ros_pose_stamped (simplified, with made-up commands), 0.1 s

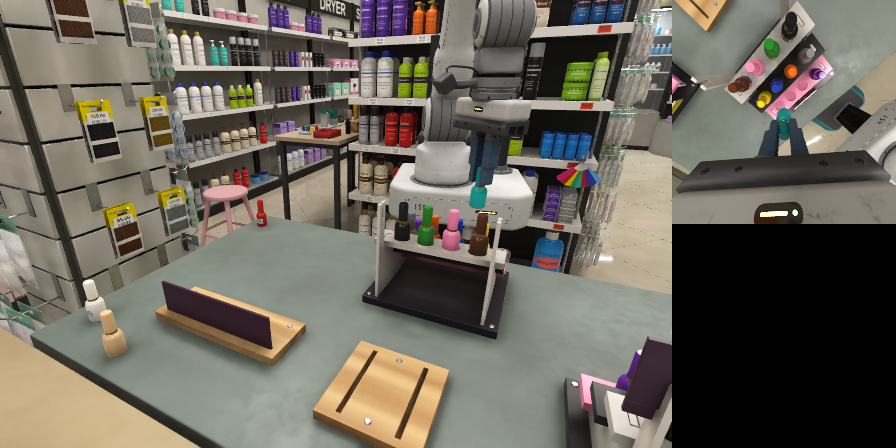R 434 68 206, 0 -1 -100, -77 -64 0, 14. Base. Camera 1072 13 366, -88 -27 -38, -29 96 -1
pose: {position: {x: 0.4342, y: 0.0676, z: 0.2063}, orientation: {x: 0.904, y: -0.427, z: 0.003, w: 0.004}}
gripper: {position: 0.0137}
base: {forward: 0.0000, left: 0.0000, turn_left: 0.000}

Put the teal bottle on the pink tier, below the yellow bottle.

pose: {position: {x: 0.4329, y: 0.0867, z: 0.1571}, orientation: {x: 0.899, y: -0.439, z: -0.001, w: 0.002}}
gripper: {position: 0.0000}
base: {forward: 0.0001, left: 0.0000, turn_left: 0.000}
